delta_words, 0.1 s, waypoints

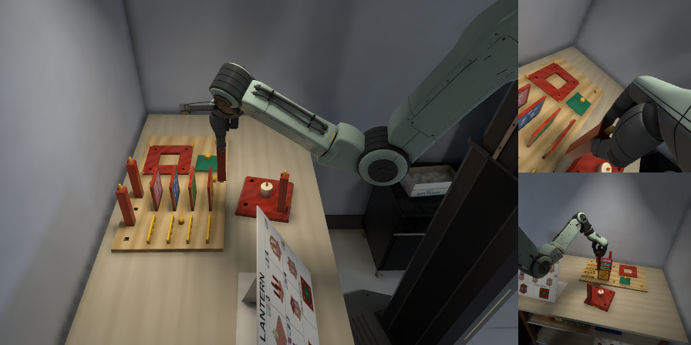R -81 574 780, -1 100 1, -13 -1 99, 8, tips 21 36 148, 21 72 150, 8 54 76, -14 51 67. Base. Camera 846, 2 66 75, 100 -3 0

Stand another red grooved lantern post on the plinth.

R right 32 down 14 near 1 cw 9 close 8t502514496i502487495m500499501r500499501 B500500499
